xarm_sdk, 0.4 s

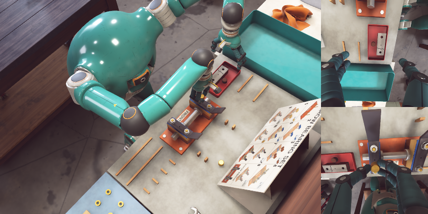R 434 51 134, -1 1 -100, -5 -100 -1, 12, tips 0 -16 145, 12 14 147, -12 14 146. L 421 237 175, -1 0 -100, -100 4 1, 115, tips 0 66 145, 12 -65 146, -12 -65 147. Base. Camera 816 -483 1209, -39 32 -86, 76 64 -11
right.set_servo_cartesian([433.6, 51.3, 134.2, -179.5, 0.5, -2.6])
right.set_gripper_position(83)
right.move_thumb(0.0, -15.6, 145.2)
right.move_index(11.5, 13.7, 147.2)
right.move_middle(-11.5, 13.8, 146.1)
left.set_servo_cartesian([420.6, 236.9, 175.1, 179.7, 0.1, -92.3])
left.set_gripper_position(774)
left.move_thumb(0.0, 66.4, 145.2)
left.move_index(11.5, -65.4, 146.5)
left.move_middle(-11.5, -65.4, 146.8)
base.move(0.0, 0.0, 0.0)

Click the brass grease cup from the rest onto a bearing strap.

right.set_servo_cartesian([433.1, 53.3, 126.2, -179.6, 0.4, -2.4])
right.set_gripper_position(0)
right.move_thumb(0.0, -5.0, 141.4)
right.move_index(11.5, 3.8, 143.3)
right.move_middle(-11.5, 7.2, 143.7)
left.set_servo_cartesian([420.7, 236.5, 175.1, 179.7, 0.1, -92.3])
left.set_gripper_position(776)
left.move_thumb(0.0, 66.8, 145.2)
left.move_index(11.5, -65.8, 146.4)
left.move_middle(-11.5, -65.8, 146.7)
